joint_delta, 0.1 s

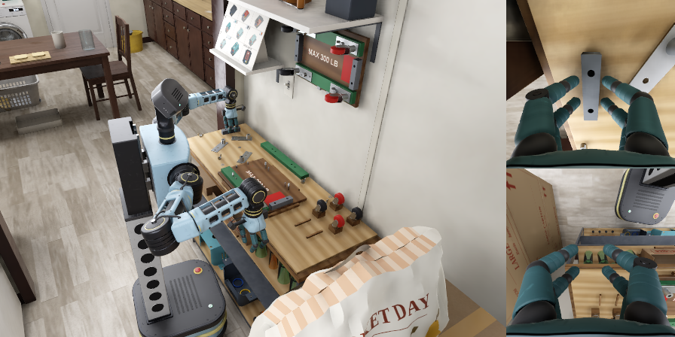R joints 81 126 -63 133 -73 100 90, 232 -449 162, 1 0 -100, -16 99 0, 33, tips 19 -25 131, 19 25 131, -19 25 131, -19 -25 131. L joints 78 68 -77 59 -95 89 -98, 493 560 37, 0 0 -100, 4 -100 0, 31, tips 19 23 131, 19 -24 131, -19 -24 131, -19 24 131. Torso joints 595. Base. Camera -127 -1345 1129, 31 77 -57, 93 -37 1

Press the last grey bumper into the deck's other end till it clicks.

Rt500499500i500500500m500500500r500500500 L493499499498502493500485t500496500i500504500m500504500r500496500 B500500500
